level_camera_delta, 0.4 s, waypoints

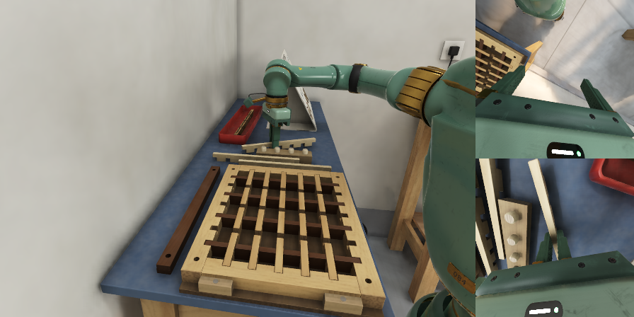R 115 344 861, 0 100 0, -27 0 96, 11. L 263 140 165, 0 100 0, 18 0 -98, 110. Base. Camera 361, 0 42 91, 100 0 0

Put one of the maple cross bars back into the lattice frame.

R496445465500500500489 L500500500 B500500500
